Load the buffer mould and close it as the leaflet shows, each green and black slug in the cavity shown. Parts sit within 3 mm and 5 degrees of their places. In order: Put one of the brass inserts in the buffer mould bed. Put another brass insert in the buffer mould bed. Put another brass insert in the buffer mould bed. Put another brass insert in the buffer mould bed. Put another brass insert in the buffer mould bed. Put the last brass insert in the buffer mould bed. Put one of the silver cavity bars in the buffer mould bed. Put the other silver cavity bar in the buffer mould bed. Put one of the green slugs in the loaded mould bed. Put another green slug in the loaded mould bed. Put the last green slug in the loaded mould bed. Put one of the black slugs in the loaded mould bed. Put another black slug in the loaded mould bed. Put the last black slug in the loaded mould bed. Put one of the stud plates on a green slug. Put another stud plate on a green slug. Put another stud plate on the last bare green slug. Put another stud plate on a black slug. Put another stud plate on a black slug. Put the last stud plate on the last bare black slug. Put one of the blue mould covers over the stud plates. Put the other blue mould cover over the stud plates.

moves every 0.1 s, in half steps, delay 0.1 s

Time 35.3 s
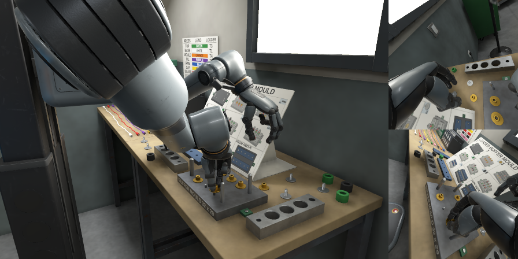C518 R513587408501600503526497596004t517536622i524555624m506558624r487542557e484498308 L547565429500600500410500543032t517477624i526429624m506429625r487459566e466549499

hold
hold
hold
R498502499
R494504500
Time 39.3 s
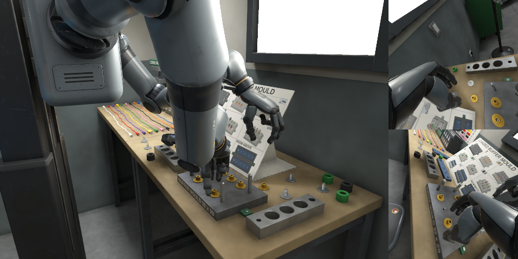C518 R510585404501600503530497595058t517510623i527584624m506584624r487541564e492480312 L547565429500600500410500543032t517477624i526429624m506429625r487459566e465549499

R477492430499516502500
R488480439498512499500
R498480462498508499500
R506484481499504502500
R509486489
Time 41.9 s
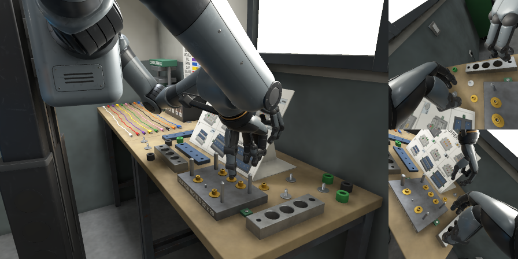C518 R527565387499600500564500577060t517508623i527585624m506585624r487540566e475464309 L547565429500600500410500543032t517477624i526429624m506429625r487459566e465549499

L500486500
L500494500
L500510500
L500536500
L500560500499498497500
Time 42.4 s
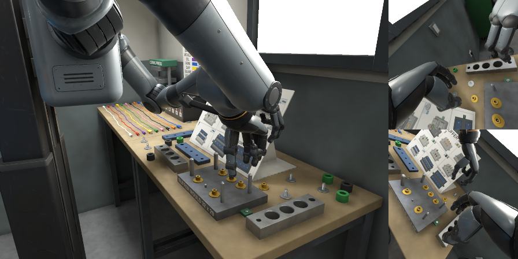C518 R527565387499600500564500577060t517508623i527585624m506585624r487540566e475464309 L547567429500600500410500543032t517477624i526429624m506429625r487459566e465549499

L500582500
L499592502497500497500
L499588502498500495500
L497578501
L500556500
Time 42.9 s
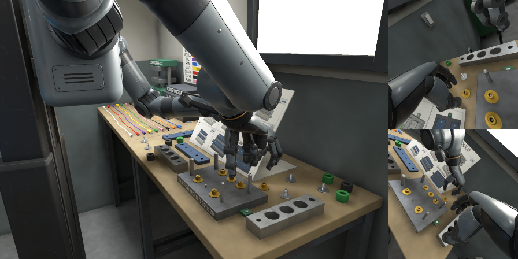C518 R527565387499600500564500577060t517508623i527585624m506585624r487540566e475464309 L547589429503600499409503542032t517477624i526429624m506429625r487459566e457553499

L500532500
L500514500
hold
hold
hold
hold
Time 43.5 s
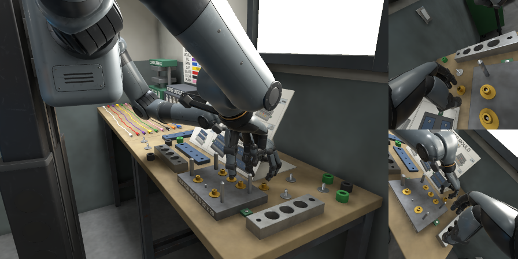C518 R527565387499600500564500577060t517508623i527585624m506585624r487540566e475464309 L547593429503600499409503542032t517477624i526429624m506429625r487459566e456554499

L503504493t500497500i500502500m500503500
L506510485t500495500i500504500m500505500
L508518486t500495500m500505500
L506524490t500495500i500504500m500505500
L502522494t500496500i500504500m500505500e507496505
L499514497t500496500i500504500m500505500e508494512
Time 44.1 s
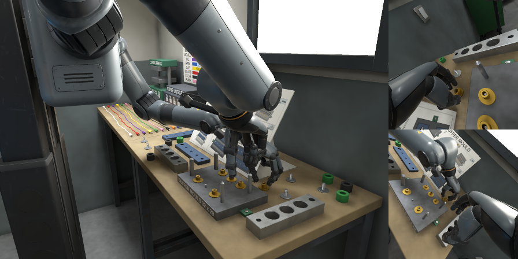C518 R527565387499600500564500577060t517508623i527585624m506585624r487540566e475464309 L548598426503600499409503542021t517471624i525434624m506435625r487459566e458554496

Lt500496500i500504500m500505500e504496510
L500502500t500496500i500504500m500505500
Lt500496500i500504500m500506500
Lt500496500i500504500m500506500
Li500504500m500503500
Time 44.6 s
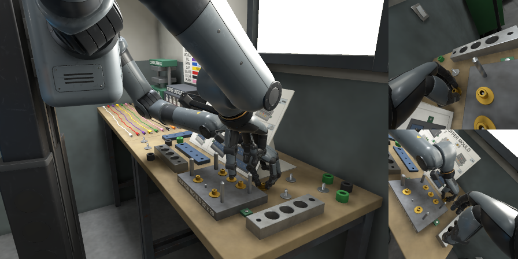C518 R527565387499600500564500577060t517508623i527585624m506585624r487540566e474464309 L548599426503600499409503542008t517466624i525440624m506443625r487459566e458553497

Lt500501500m500500499
Lt500495498i500501499m500503498
L500498500t501490497i500503499m500505498r500500497
L500488500i500502499
L498474499i500503499r500500497
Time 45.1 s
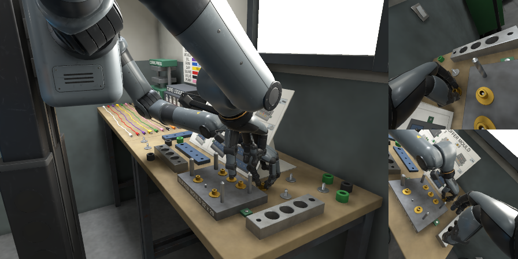C518 R527565387499600500564500577060t517508623i527585624m506585624r487540566e474464309 L548599426503600499409503542005t517464623i525441625m506445625r487459565e458553498

L489458500t500493498i500504498r500500497
L479446498500498500500r500500497
L457450493500496500500r500500497
L436464488500492500500
L415482486500490500500t500492498i500505499m500504498r500499497
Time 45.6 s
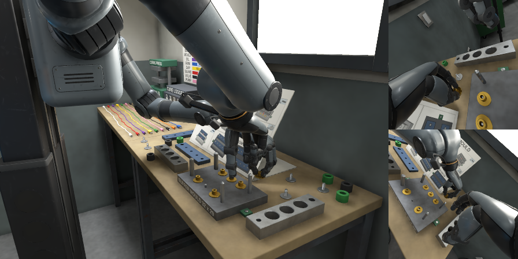C518 R527565387499600500564500577060t517508623i527585624m506585624r487540566e474464309 L542587425504600498409504540005t517464623i525441624m506445625r487459560e454555499

L403494484500488500500t501491497m500505498
L399504482500488500500t501489496i500506498m500505497r500499498e435518501
L399508482501488503500r500499498
L409508484501490503500t501490497
L424508486500492500500r500499499
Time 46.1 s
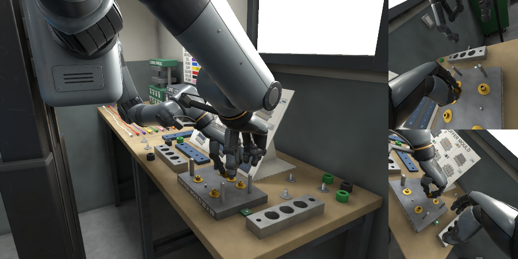C518 R527565387499600500564500577060t517508623i527585624m506585624r487540566e475464309 L516586421504600499405504530004t517464623i525441624m506445624r487458557e437559499

L447510491500494500500
L470512494t500493498i500504499m500503499
L488508497
hold
hold
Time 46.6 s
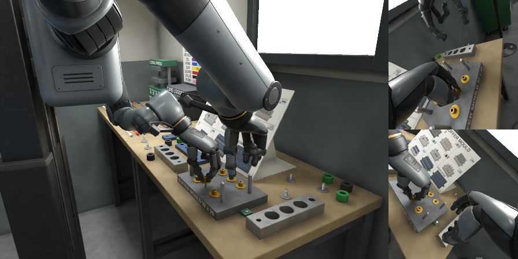C518 R527565387499600500564500577060t517508623i527585624m506585624r487540566e475464309 L506588419504600499404504527005t517464623i525441624m506445625r486457556e431560499

hold
L500500500
L499504497
L500506496
L502508496
L500510500
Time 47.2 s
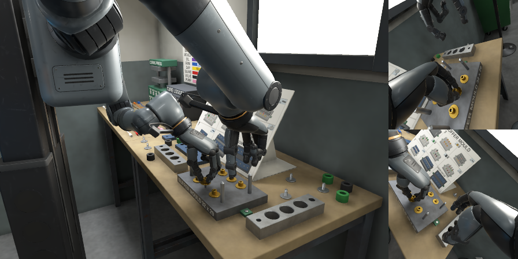C518 R527565387499600500564500577060t517508623i527585624m506585624r487540566e475464309 L506589419504600499404504527005t517464623i525441624m506445625r486457556e431560498

L499510502
L499510502
L500508500
L500508500
hold
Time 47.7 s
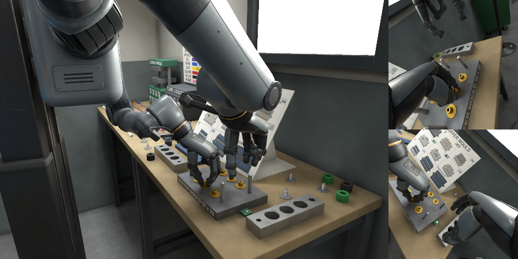C518 R527565387499600500564500577060t517508623i527585624m506585624r487540566e475464309 L506592419504600499404504527005t517464623i525441624m506445625r486457556e430560499

L500502500
L500500500500498500500
hold
hold
R503500493498496499500t500498500i500502500m500502500 L500500500t501495498i500503499m500502499
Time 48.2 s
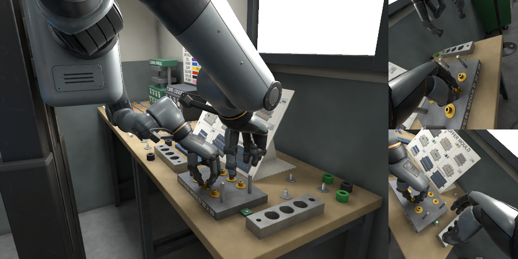C518 R527565387499600500564500577060t517508623i527585624m506585624r487540566e475464309 L506592419504600499404504526005t517464623i525441624m506445625r486457556e430560498

R508502482498490499500t500495500i500505500m500505500 L500502500t500498500i500501500m500501500
R517504470498484499500m500505500 Lt500501500i500499500m500499500
R526506463500482500500 Lt500501500i500498500
R529506462501480498500 Lt500502500i500498500m500498500
R538512461501474498500 Lt500502500i500497500m500497500
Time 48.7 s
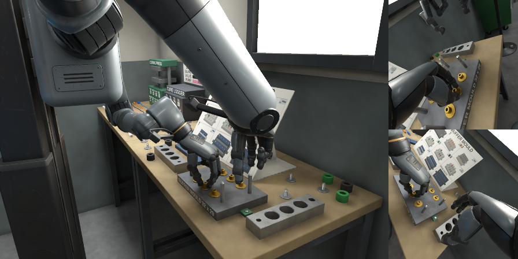C518 R531565380499600499554501584070t517504623i527590624m506590624r487540566e473464309 L506593419504600499404504526008t517466624i525439624m506444625r486457556e430560498

R563520459500464500500 Lt500505500i501495500m500492500r500501502
R585528466501456498500 L500496500t500511500i501489500m500483500r500501505
R595536485501450498500 L503486499t500515500i501485500m500482500r500503506
R593542510501448498500e596578529 L503470499t500518500i502482500m500482500r500502506
R586542538498446499500 L503450497500502500500t500518500i502482500m500484500r500501505e521500496
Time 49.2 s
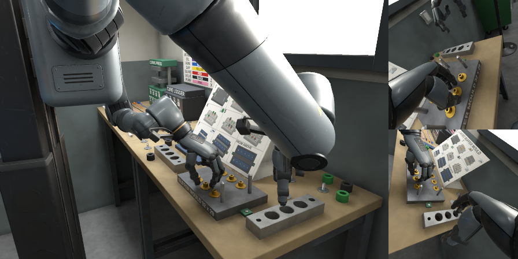C518 R550573373500600500519500598070t517504623i527590624m506590624r487540566e490480311 L506591418504600499404504526036t517479624i526425625m506426625r487460562e430560498

R574540561499444497500 L509436493501508503500t500515500i501486500m500486500r500500504
R562540575499444497500 L521436481501514503500i501493500
R554538579498448499500 L537448463499522502500i500499500m500496500
R547538574498454499500 L552468448500532500500
R538534561501464498500 L563486437502540501500e602472488
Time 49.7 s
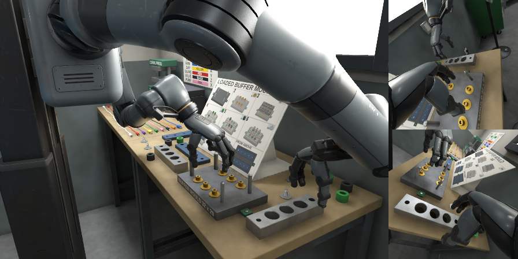C518 R568583390500600500469500595070t517504623i527590624m506590624r487540566e515499332 L512576413503600499408503539069t517496624i528410625m506410625r487460566e445559492

R523526540501478498500 L566498430502544501500e612460492
R511518520498488499500 L567508426499548502500
R503508508 L565518425499550502500
L564522429500550500500
L564524440500546500500
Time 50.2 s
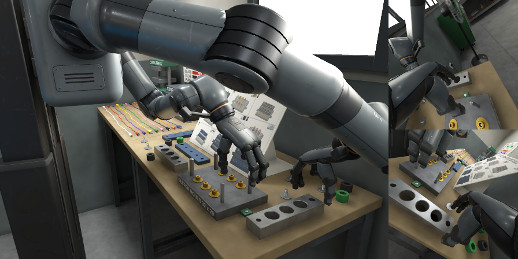C518 R573589398500600499454501589070t517504623i527590624m506590624r487540566e519503341 L529578394500600500432500574070t517496624i527410625m506410625r487460566e470548485

L561528452498538499500e561452467
L546540467498526499500e551454480
L527546481498514499500e539460495
L514538493498506499500e522476500
L504526500e509490504
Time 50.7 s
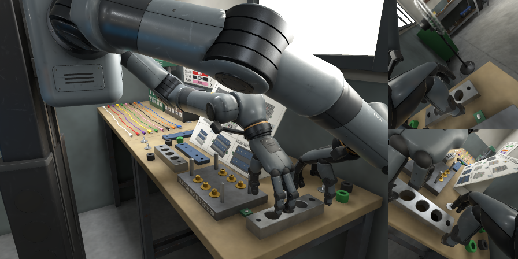C518 R573589398500600499454501589070t517504623i527590624m506590624r487540566e519503341 L541587384500600500454500589070t517496624i527410625m506410625r487460567e483537480

hold
L501504503
L499502502500500500500
hold
L500500500
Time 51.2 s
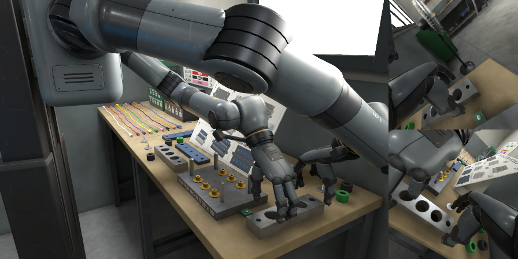C518 R573589398500600499454501589070t517504623i527590624m506590624r487540566e519503341 L541590384500600500454500589070t517496624i527410625m506410625r487460566e483537480

Rt500503500i500497500m500498500 Lt500498500i500502500m500502500
R499508497t500506500i499494500m500495500 L502508501t500495500i500505500m500505500
R495520496t500506500i499494500 L502520501
R494530498t500506500i499494500m500495500 L502532501500498500500t500496500i500505500m500505500e499500497
R496532498t500505500i499494500m500495500 L500536500t500496500i500505500m500505500e506494500
R496528498t500504500m500495500 L500528500t500496500i500505500m500505500e506494500
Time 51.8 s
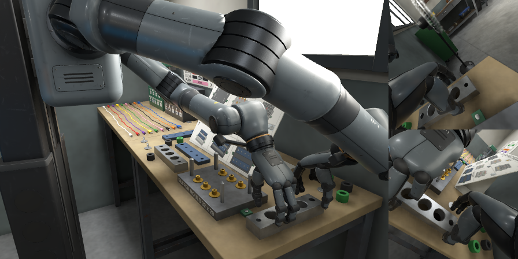C518 R572593397500600499455501589057t517510623i527582624m506584624r487540566e519506342 L542595384500600500453500588059t517491624i527416625m506416625r487460566e483536480

R498522499t500504500i500495500m500495500 L502520501t500496500i500505500m500505500
Rt500504500i500495500m500495500 L500510500t500496500i500505500m500505500
Rt500504500i500500501m500495500 Lt500496500i500501500m500505500
R500500500t500499500i500501500m500498500 Lt500496500i500499500m500500499
Rt500508499i500495499m500496499r500500499 Lt500496500i500499500
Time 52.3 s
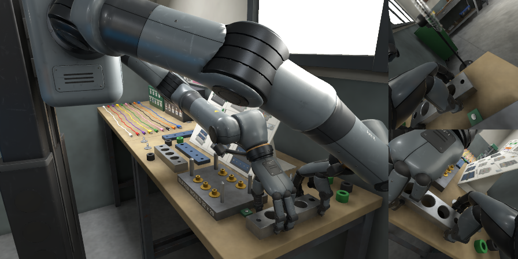C518 R572597397500600499454501589048t517514624i526579625m506578625r487540566e519508343 L542599384500600500453500588049t517486624i527420625m506421625r487460566e483536479

Rt501520497i499489498m500491498r500500497 Lt500501500
Rt502531493i499485498m500486496 Lt500493499i500506499m500507499r500500499
Rm500486496r500500497 Lt501481496i499511499m500512498r500500497
Rt503530492i499484497m500484495r500500497 Lt502470492i499516497m500517496
Ri499483497r500500497 Li499515498r500500497
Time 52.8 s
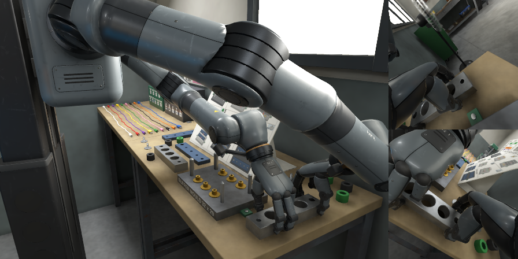C518 R572597397500600499454501589044t516517623i526577625m506577624r487540563e519508343 L542599384500600500453500588045t517483623i526421624m506421624r487460565e483536479

Rr500500497 Lt503471493i499516498m500517496r500500497
Lr500500497
Rm500484496r500501497 Lr500500497
R499496502 L499494502
R499490502 L499490502t503471492r500499497
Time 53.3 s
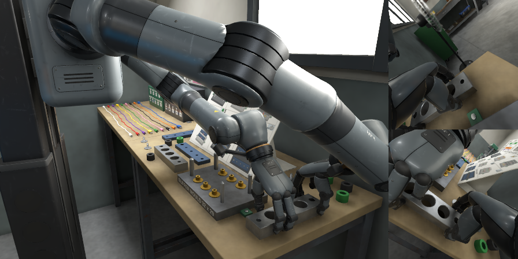C518 R572597397500600499454501589044t517517623i526577625m506577624r487541559e519508343 L542599384500600500453500588044t517482623i526422625m506422624r487460560e483536479

R500484500r500501499 L500484500
R500476500 L500476500
R497472501 L498470499r500499499
R495466502 L496466500
R492456510500494500500 L495450502500494500500
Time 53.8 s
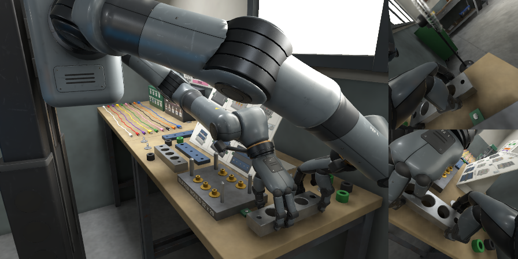C518 R572593397500600499455501589044t517517623i526577625m506577625r487542557e519505341 L542595384500600500453500588044t517483624i526422625m506422625r487458557e484535481

R486444518500486500500 L494438504500486500500r500499499
R478442528501476498500 L491438505500476500500
R468446536501468498500 L488444508500468500500
R463454543500464500500 L488452508500464500500
R461460542500462500500 L490460509500462500500
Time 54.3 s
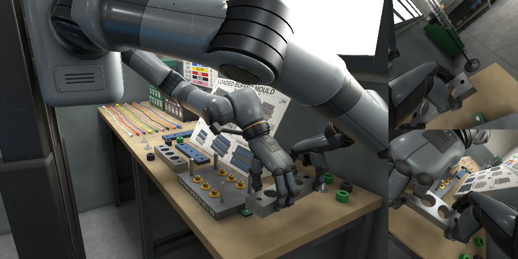C518 R567581403501600500438500579044t517517623i526577625m506577625r487542557e521499342 L541583385500600500437500578044t517483624i526422625m506422625r486457556e482537483

R459468541500462500500 L489466511500462500500
R458472539500462500500 L489470511500462500500
R456474538500462500500 L491472511500462500500
R454476537500462500500 L491474511500464500500
R455478536500462500500 L492476514500464500500e497502492
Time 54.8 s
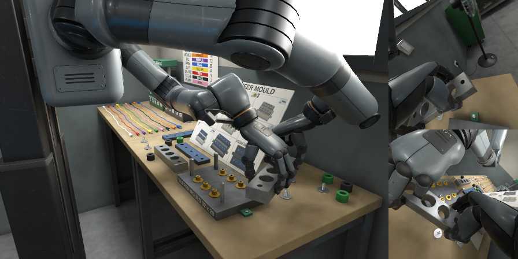C518 R557574414501600500415500552044t516517623i526577625m506577625r487542557e524496348 L539576388500600500414500550044t517483624i526422625m506422625r486457556e478541481

R455480536500462500500 L491478516500462500500e509490499
R455480536500462500500 L493480517500462500500e512490498
R454482533500464500500 L494480519500464500500e510492496
R453484535500462500500 L493484521502464501500e512488498
R453488535500462500500 L495486524500462500500e508492497
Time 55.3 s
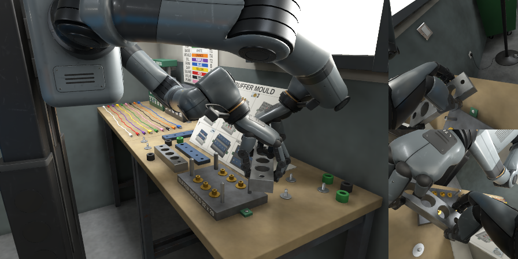C518 R545571423500600500402500519044t517517623i526577625m506577625r487542557e527494355 L538572393500600500402500518044t517483624i526422625m506422625r486457556e480539480

R452494537500462500500 L497492529500462500500e497502497
R453500539500464500500 L494498534499462502500e489510495
R452504543500464500500 L494504541499464502500e485514500
R450508547501462498500 L494508547500464500500e483516504
R443504548501462498500 L487504553500462500500e481516509
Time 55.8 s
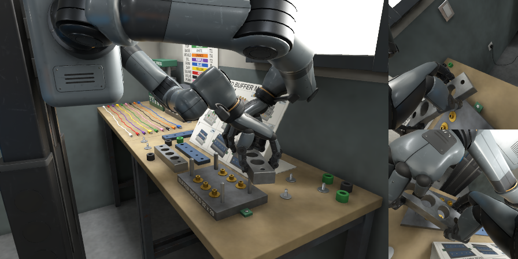C518 R534572433500600500401500484044t517516623i526577625m506577625r487542557e530495368 L538574402500600500402500483044t516483624i526422625m506422625r486457556e477542481

R438498550500464500500 L479496556500462500500
R439494548502468501500 L473492554500468500500
R444492542502474501500 L474490548499474502500
R457494530501482498500 L480494533501482503500
R473500517501490498500 L487500516502490501500
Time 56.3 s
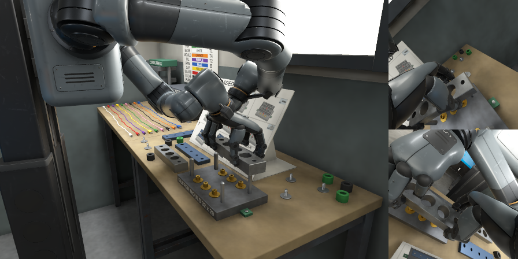C518 R520572444500600500410500456044t517516623i526577625m506577625r487542557e530496381 L532574417500600500411500454044t516483624i526423625m506422625r486457556e472547484

R485502509502496501500 L494500504500496500500
Lt505470492
L497494497
hold
hold
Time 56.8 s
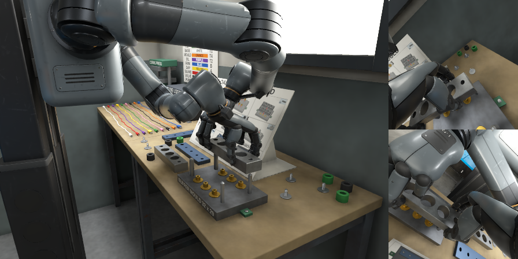C518 R518574445500600500412500452044t517516623i526577625m506577625r487542557e530496382 L531575418500600500413500451044t516483624i526423625m506422625r486457556e471547485

R497496501 L500494496
R499500497501502498500 L501498492501502498500
R499504497 L499502491
R496506500 L499504493
R495506502 L497504497
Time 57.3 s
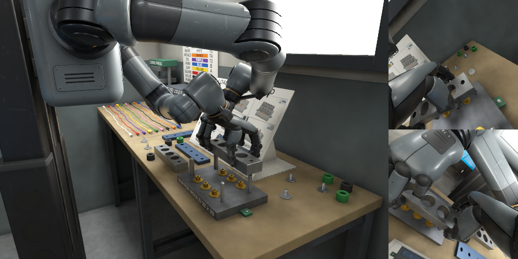C518 R518575445501600500412501452044t517516623i526577625m506577625r487542557e530497381 L532576418501600501413501451044t516483624i526423625m506422625r486457556e471547484

R496504505 L497504497
R497504503 L497504497
R497506503 L497504497
R497506503 L500502496
R497506503 L499504497
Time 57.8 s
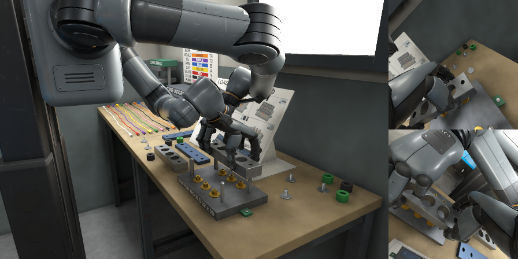C518 R518578445501600500412501452044t518516623i526577625m506577625r487542557e529498382 L532579418501600501413501451044t516483624i526423625m506422625r486457556e470548485

R497506503 L497504497
R494506504 L497504497
R495506502 L497504497
R495506502 L497504497
R496506505 L499504497
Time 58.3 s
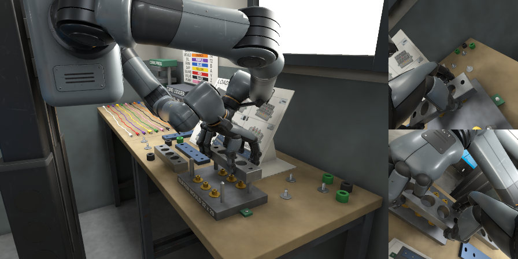C518 R518580445501600500412501452044t518516623i526577625m506577625r487542557e529500383 L532582417501600501413501451044t516483624i526423625m506422625r486457556e469548485

R496506505 L499504497e503498503
R494506504 L497504497e503498503
R494504504t501530492i499484497m500485495r500501499 L497504497t506470492
R494504504 L499504497
R496506505 L499504497
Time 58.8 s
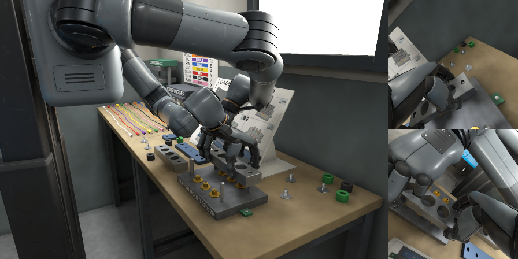C518 R518583445501600500412501452044t518516623i526577625m506577625r486542557e529501383 L532585418501600501413501451044t516483624i526423625m506422625r486457556e469548485

R496506505 L497504497
R494506504 L497504497
R494506504 L497504497
R494506504 L497504497
R494506504 L497504497
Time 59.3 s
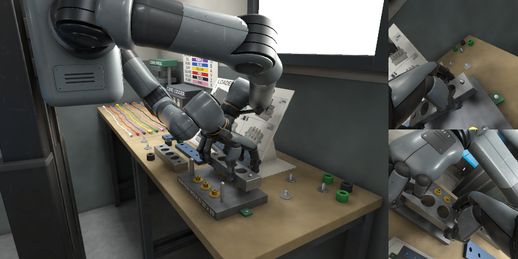C518 R518586445501600500412501452044t517516623i526577625m506577625r486543556e528503384 L532587418501600501413501451044t517483624i526423625m506422625r486457556e469549486

R494506504 L496504498
R494506504 L496504498
R494506504 L499504497
R493506506 L499504497
R493506506 L496504498
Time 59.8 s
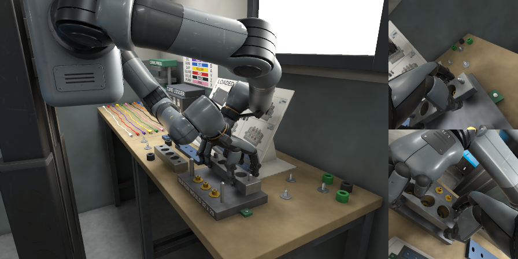C518 R518589445501600500412501452044t517516623i526577625m506577625r486543556e528504385 L532590418501600501413501451044t517483624i526423625m506422625r486457556e468549486

R494506504 L496504498
R494506504 L496502498
R493504506 L496500498
hold
Rt500530492
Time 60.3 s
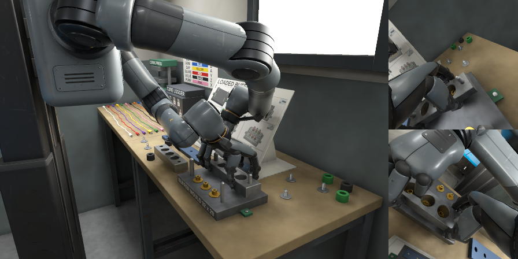C518 R518591445501600500412501452044t517516623i526577625m506577625r486543556e528505385 L531592418501600501413502451044t517483624i526423625m506422625r486457556e468550486

hold
Re501494503
Re505478515
Re506462522
Re506452528
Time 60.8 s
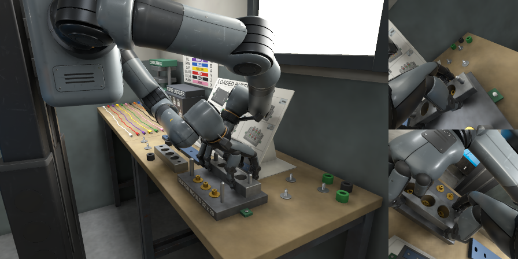C518 R518591445501600500412501452044t517516623i526577625m506577625r486543556e528501387 L531592418501600501413502451044t517483624i526423625m506422625r486457556e468550486

Re503452529
Re500448532
Re496448535
R495502507503500499500t499517497i500492499m500491498e496466531 L499506497t503483497i499508499m500509498
R495504507t500502500i500499500m500499500e497488512 Lt500498500i500501500m500501500
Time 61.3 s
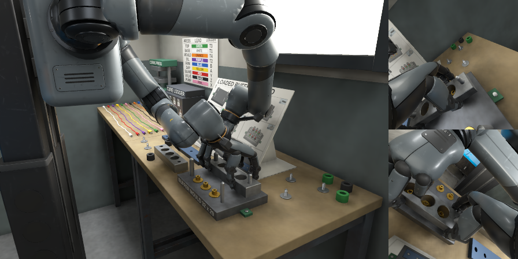C518 R518591445501600500412501452044t517516623i526577625m506577625r486543556e528488395 L532592418502600501413502451044t517483624i526423625m506422625r486457556e468549486

Rt500499500i500501500m500501500e499502502 L496506498t500501500i500499500m500499500
Rt499499500i500502500m500502500 Lt500502500i500499500m500499500
R500502500500502500500t500499500i500502500m500502500 L498506499t501502500i500498500m500498500
Rt500498500i500503500m500503500 Lt501502500i500498500m500498500
Rt500492500i501507500m500507500r500499503 Lt500508500i501493500m500493500r500501503
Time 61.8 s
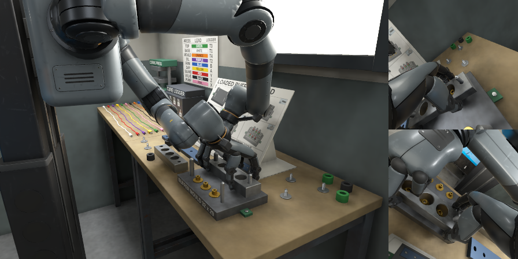C518 R517591446501600501412501453050t517513624i527580625m506579625r486543556e528488396 L531593417501600500413501451050t517486624i527419625m506419625r486457556e467550485

Rt500489500i501512500m500512500r500498506 Lt500512500i501489500m500488500r500502506
R500496500t499492500i501508500m500509500r500498507 L499496502t500510500i501491500m500491500r500502508
R500486500r500499506 L499486502t500505500i500497500m500497500r500501506
R501468503r500499505 L498468499500502500500r500500504
R501446503500504500500 L496446498500504500500e513492505
